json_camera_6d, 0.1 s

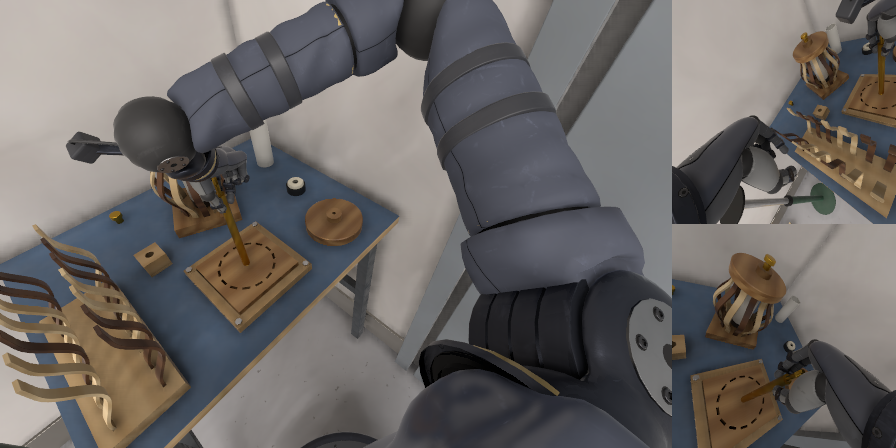R -197 -40 513, 0 66 75, -2 -75 66, 8, tips 16 35 124, 24 59 125, 6 57 125, -10 43 56, -22 42 51. L -437 76 284, 0 68 74, 33 70 -64, 11, tips 15 -29 124, 15 -65 125, 6 -44 74, -10 -40 66, -22 -39 60. Base. Camera 570, 0 -68 -73
{"right": {"position": [-0.197, -0.040, 0.513], "rotation": [-1.000, 0.013, -0.015, -0.020, -0.754, 0.657], "gripper": 0.008, "thumb": [0.016, 0.035, 0.124], "index": [0.024, 0.059, 0.125], "middle": [0.006, 0.057, 0.125], "ring": [-0.010, 0.043, 0.056], "little": [-0.022, 0.042, 0.051]}, "left": {"position": [-0.437, 0.076, 0.284], "rotation": [0.945, -0.239, 0.223, 0.327, 0.696, -0.640], "gripper": 0.011, "thumb": [0.015, -0.029, 0.124], "index": [0.015, -0.065, 0.125], "middle": [0.006, -0.044, 0.074], "ring": [-0.010, -0.040, 0.066], "little": [-0.022, -0.039, 0.060]}, "base": [0.000, 0.000, 0.000]}

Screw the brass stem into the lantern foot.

{"right": {"position": [-0.197, -0.040, 0.512], "rotation": [-1.000, 0.013, -0.015, -0.020, -0.754, 0.657], "gripper": 0.000, "thumb": [0.016, 0.045, 0.121], "index": [0.022, 0.052, 0.123], "middle": [0.006, 0.054, 0.124], "ring": [-0.010, 0.043, 0.056], "little": [-0.021, 0.041, 0.052]}, "left": {"position": [-0.437, 0.076, 0.283], "rotation": [0.945, -0.239, 0.223, 0.327, 0.696, -0.640], "gripper": 0.011, "thumb": [0.015, -0.029, 0.124], "index": [0.015, -0.066, 0.125], "middle": [0.006, -0.044, 0.074], "ring": [-0.010, -0.040, 0.066], "little": [-0.021, -0.039, 0.060]}, "base": [0.000, 0.000, 0.000]}
